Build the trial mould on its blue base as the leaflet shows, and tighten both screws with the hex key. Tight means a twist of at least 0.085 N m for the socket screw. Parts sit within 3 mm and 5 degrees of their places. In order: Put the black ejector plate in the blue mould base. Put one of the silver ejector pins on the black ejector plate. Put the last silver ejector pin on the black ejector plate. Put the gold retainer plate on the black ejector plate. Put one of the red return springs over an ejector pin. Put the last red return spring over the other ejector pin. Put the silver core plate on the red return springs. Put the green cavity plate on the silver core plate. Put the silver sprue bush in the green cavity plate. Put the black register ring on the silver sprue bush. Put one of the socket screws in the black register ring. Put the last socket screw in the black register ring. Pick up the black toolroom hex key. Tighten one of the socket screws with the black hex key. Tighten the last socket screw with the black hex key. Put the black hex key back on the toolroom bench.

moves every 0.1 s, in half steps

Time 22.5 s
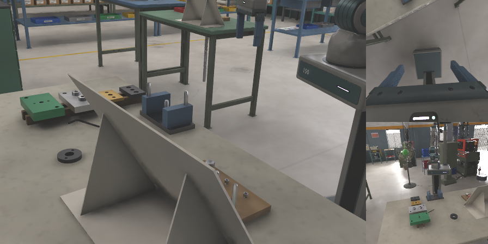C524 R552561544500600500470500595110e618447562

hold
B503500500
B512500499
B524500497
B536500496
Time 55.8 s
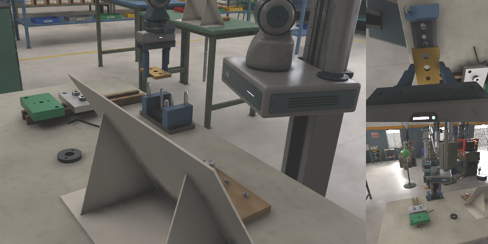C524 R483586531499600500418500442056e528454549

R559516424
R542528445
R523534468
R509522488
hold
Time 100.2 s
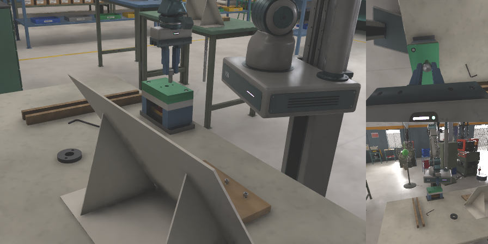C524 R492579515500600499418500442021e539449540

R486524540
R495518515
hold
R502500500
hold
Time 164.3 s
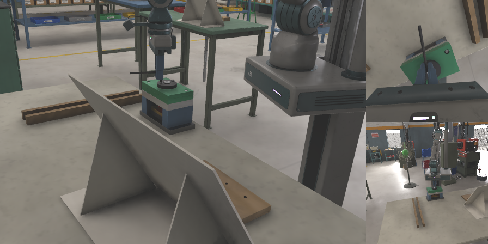C524 R485584517500600500477500597005e544461526

R500500498498490500500
R500500498498478500500
R500500498498480500500
R500500500500488500520
hold
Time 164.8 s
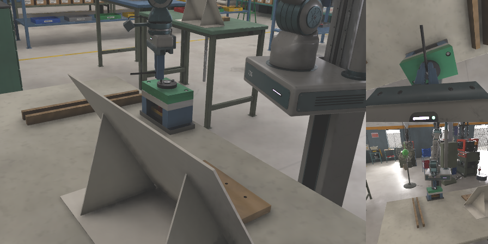C524 R485584517500600500465500594019e544461527

R500500500
hold
hold
hold
R500474500
R500448500496500499500
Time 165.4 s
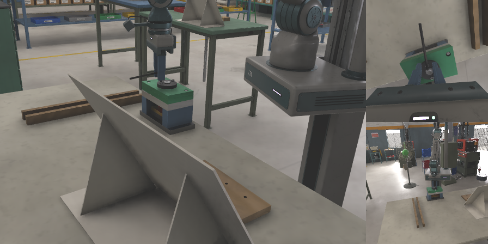C524 R485583517501600500465500594024e545460527

R501438496474500488500
R497448493452502478500
R480466496439502471500
R470480498433502468500e422538563
R465496499429502467500
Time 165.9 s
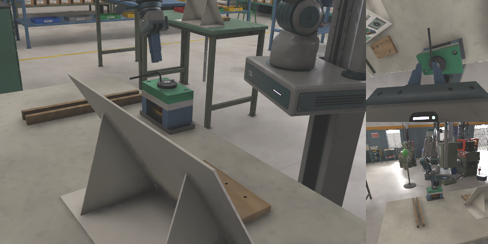C524 R482571516519590462470542586024e538461543

R465508499429502467500
R471520500429504467500
R478526499430504465500
R486530499430504465500
R490530498432504465500
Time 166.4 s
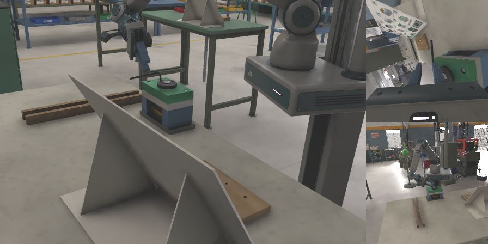C524 R476576516538543418493590544024e512485561

R494532499432504465500
R498530500437502467500
R500520502460502477500
R500508500483502492500
hold
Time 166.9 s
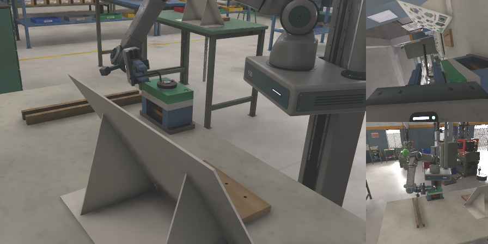C524 R475581515541497409515599503024e501511572

hold
R500500500
hold
R503498495
R510498484498498502500
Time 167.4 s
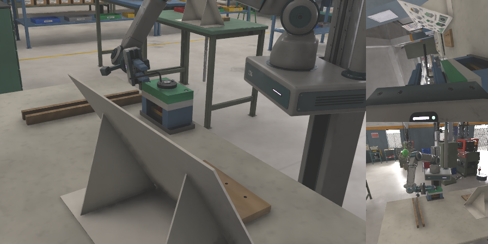C524 R475581515541497409515599503024e502511572

R510498480
R507498487498498502500
hold
R500500500
R500500500500500500476
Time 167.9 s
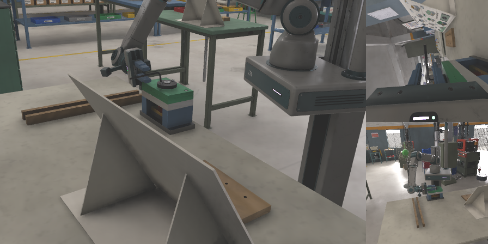C524 R476581512542496409514599502024e501511571

hold
hold
hold
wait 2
R500488500
R500476500502500500500
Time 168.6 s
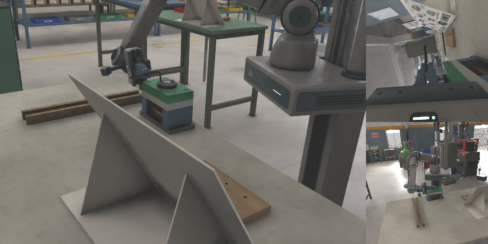C524 R476579512542496409514599502005e502510571

R500462500507492504500
R500456502516480510500e513454468
R487462501529464520500
R474478499537452530500
R459496500539446537500
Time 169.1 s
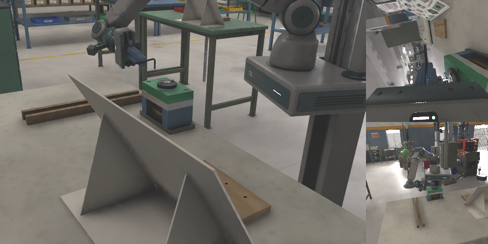C524 R473571513563523426493597525005e504501562

R451510502537446540500
R448518504534446544500
R446522503529446547500
R444524503525446548500
R440528502520446551500
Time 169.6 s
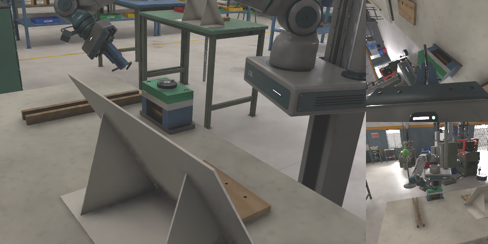C524 R458576513570566472442575532005e501509545

R440532502516446552500
R441534500511444555500
R441540500507444557500
R439542498500444557500
R444546497495444556500
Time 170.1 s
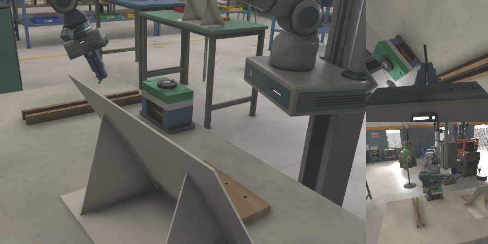C524 R443585513535594503406535497005e504506533

R448548495491444555500
R452552494486444550500
R458556493483442541500e510472510
R466566495489436524500
R476574495496432509500
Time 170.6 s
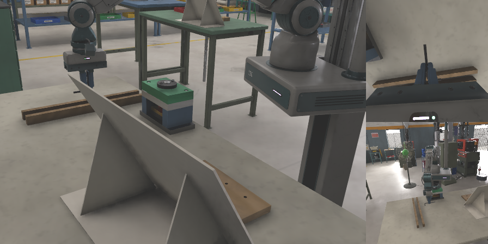C524 R432600512501600500416501445005e507498533

R484580497498432502500
R490578500498436502500
R496572501498450502500
R498564500500466500500
R500544500500482500500
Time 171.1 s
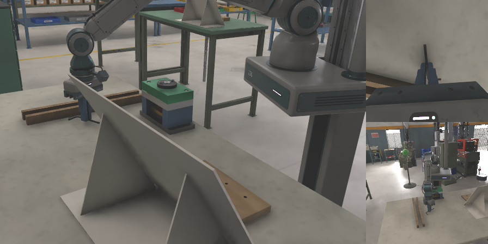C524 R430618511501600500449500414005e501512536

R500522500
R500506500
hold
hold
R500500500
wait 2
R500500500500500500519
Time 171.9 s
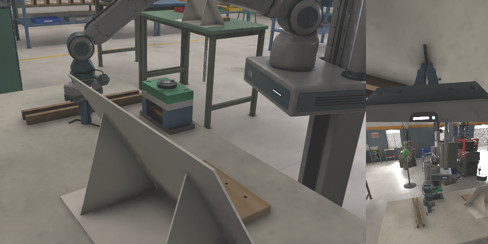C524 R430620511500600499450500413005e501514536

hold
hold
hold
R502496500
R502474500
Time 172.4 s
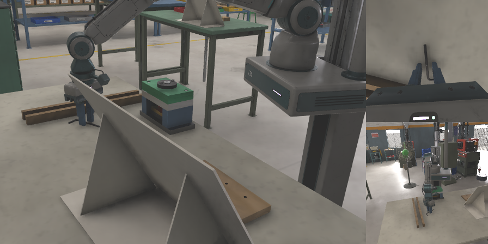C524 R431619511500600500450500413024e501514536

R500446500
R502420500
R506408501
R518404504
R527408508
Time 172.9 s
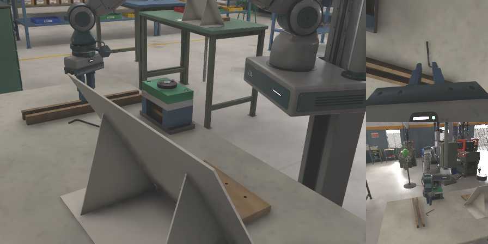C524 R433598512500600499450500413024e505500538

R531422508
R529440508
R519468506
hold
R500500500
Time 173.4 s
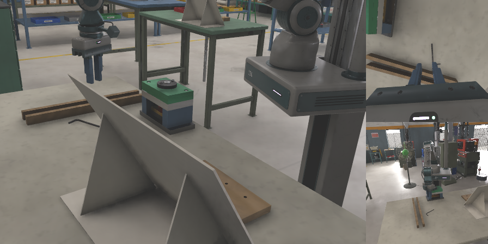C524 R438587513500600499450500414024e511488540

hold
hold
hold
hold
hold
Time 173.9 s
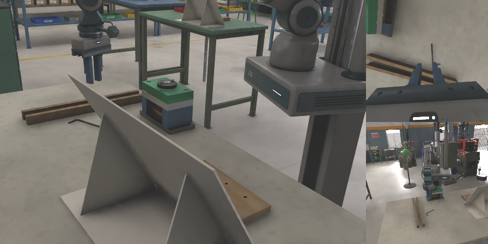C524 R438587513500600500450500413024e511488540

hold
hold
hold
hold
hold
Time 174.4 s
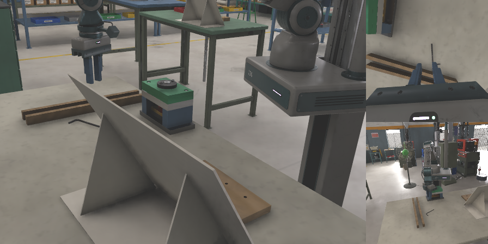C524 R438587513500600500450500413024e511488540

done
